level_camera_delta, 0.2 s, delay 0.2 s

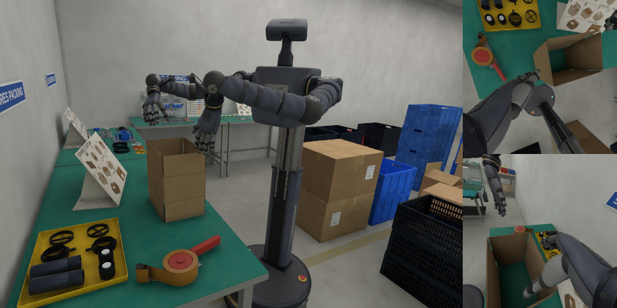R -301 223 1160, 39 91 -16, -20 -9 -98, 96, tips 15 -12 123, 21 105 124, 4 106 125, -12 107 122, -28 104 102. L -51 206 966, 33 46 82, 52 -82 25, 30, tips 56 -104 74, 26 -144 97, 4 -153 102, -18 -145 98, -40 -123 85. Base. Camera 625, 1 30 95, 100 -5 0

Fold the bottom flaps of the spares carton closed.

R490522537466458525500t500500500i500500500m500500500r500500500l500500500 L502533505486535517499t500500500i500500500m500500500r500500500 B500500500
